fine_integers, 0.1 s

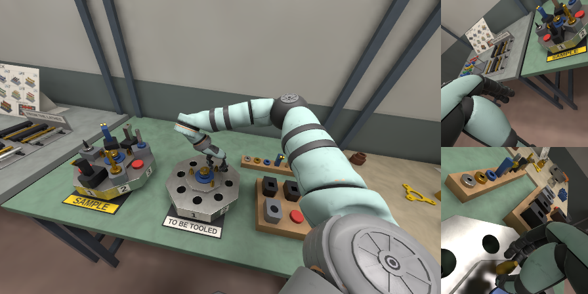R 461 -301 955, 0 0 -100, -68 -74 0, 22, tips 12 23 104, 20 56 105, 6 57 105. L 270 330 1201, 0 0 -100, -100 0 0, 81, tips 13 10 103, 18 -89 104, 3 -90 105. Base. Head -36 31. Camera 140 -52 1368, 62 -50 -61, -58 -81 8
46089,-30078,95496,-29264,11392,52,2151,1241,2261,10435,2013,5636,10538,582,5708,10543,26993,32973,120122,22210,-22196,-33,8060,1273,1031,10332,1783,-8902,10426,342,-8951,10525,0,0,0,-6229,5429

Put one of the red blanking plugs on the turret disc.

46067,-30070,95521,-29264,11391,55,2495,1253,2151,10432,2011,5754,10537,580,5819,10543,27011,32959,120122,22206,-22192,-30,8060,1270,1030,10332,1784,-8902,10427,342,-8951,10525,-8,7,-1,-6226,5430
